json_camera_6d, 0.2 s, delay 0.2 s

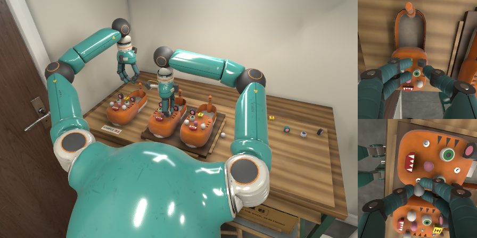R -44 -27 895, 3 78 63, 19 -62 76, 8, tips 0 -12 145, 12 12 146, -12 13 146. L -226 -182 1028, 2 78 62, 91 24 -33, 16, tips 0 17 146, 12 -16 147, -12 -16 146. Base. Camera 678, -3 -78 -62
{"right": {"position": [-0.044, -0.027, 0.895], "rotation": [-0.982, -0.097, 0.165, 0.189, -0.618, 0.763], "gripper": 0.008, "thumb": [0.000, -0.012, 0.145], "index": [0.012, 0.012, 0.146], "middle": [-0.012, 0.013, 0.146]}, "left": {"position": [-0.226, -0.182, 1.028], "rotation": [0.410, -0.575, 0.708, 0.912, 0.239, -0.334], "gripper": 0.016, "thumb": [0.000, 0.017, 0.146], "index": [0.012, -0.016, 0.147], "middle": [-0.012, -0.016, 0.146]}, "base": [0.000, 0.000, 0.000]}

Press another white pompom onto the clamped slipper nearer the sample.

{"right": {"position": [-0.044, -0.014, 0.907], "rotation": [-0.983, -0.094, 0.160, 0.184, -0.620, 0.763], "gripper": 0.000, "thumb": [0.000, -0.007, 0.143], "index": [0.012, 0.009, 0.145], "middle": [-0.012, 0.008, 0.145]}, "left": {"position": [-0.226, -0.182, 1.028], "rotation": [0.410, -0.575, 0.708, 0.912, 0.239, -0.334], "gripper": 0.016, "thumb": [0.000, 0.017, 0.146], "index": [0.012, -0.016, 0.147], "middle": [-0.012, -0.016, 0.146]}, "base": [0.000, 0.000, 0.000]}
